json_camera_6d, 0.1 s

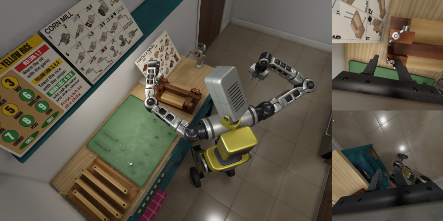R 605 -204 1276, 9 49 87, 66 63 -42, 34. L -77 -216 1420, 6 43 90, 84 47 -29, 50. Base. Camera 1279, -9 -49 -87
{"right": {"position": [0.605, -0.204, 1.276], "rotation": [0.750, -0.605, 0.269, 0.656, 0.625, -0.422], "gripper": 0.034}, "left": {"position": [-0.077, -0.216, 1.420], "rotation": [0.545, -0.769, 0.333, 0.836, 0.469, -0.286], "gripper": 0.050}, "base": [0.000, 0.000, 0.000]}

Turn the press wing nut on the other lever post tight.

{"right": {"position": [0.605, -0.204, 1.276], "rotation": [0.749, -0.605, 0.268, 0.656, 0.626, -0.422], "gripper": 0.034}, "left": {"position": [-0.097, -0.204, 1.416], "rotation": [0.504, -0.792, 0.345, 0.861, 0.430, -0.270], "gripper": 0.050}, "base": [0.000, 0.000, 0.000]}
